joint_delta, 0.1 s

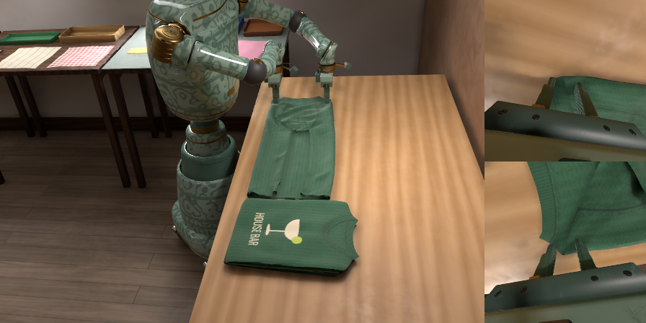R joints 71 -21 -102 81 99 -105 121, 268 169 16, 0 -4 -100, 30 -95 4, 36. L joints 59 45 -69 99 95 -102 -81, 471 229 15, 2 -4 -100, 30 -95 4, 36. Torso joints 317. Base. Camera 1085 -1558 993, -42 71 -56, 89 45 -10

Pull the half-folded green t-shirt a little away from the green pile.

R498501498500497502499495 L498500500499497502498497 B500500500
